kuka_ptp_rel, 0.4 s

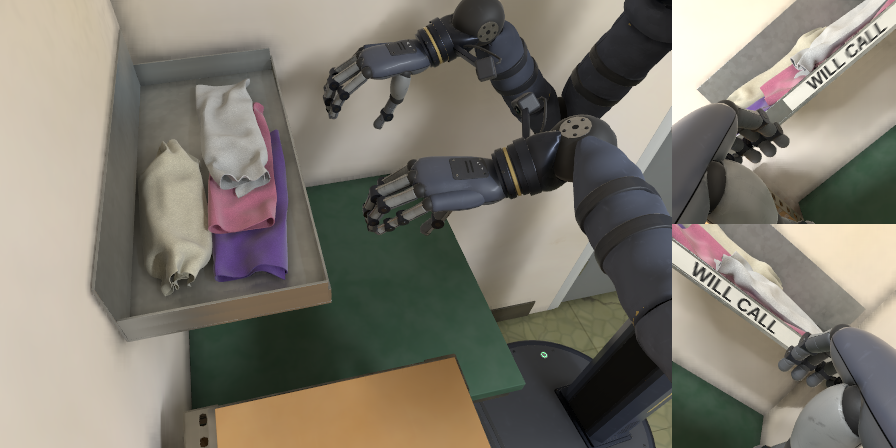R joints 3 14 16 135 19 -76 1, 500 -321 320, 45 -2 -89, 89 -5 45, 69, tips 15 5 125, 21 88 125, 4 88 126, -13 89 122, -27 91 109. L joints 77 11 -95 112 12 -86 91, 512 -102 320, 43 -12 -89, -86 24 -45, 69, tips 15 -5 125, 21 -89 126, 4 -88 126, -13 -89 122, -27 -90 109. Torso joints 917. Camera 713 286 818, -18 -62 -76, -96 28 -1

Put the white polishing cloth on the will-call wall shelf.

R: PTP_REL {A1 -0.87, A2 -1.07, A3 -0.29, A4 0.09, A5 -1.00, A6 0.24, A7 -0.87}
R: GRIP(69.5)
L: PTP_REL {A1 -0.73, A2 0.22, A3 -0.46, A4 0.24, A5 -0.43, A6 -0.18, A7 0.34}
L: GRIP(69.4)
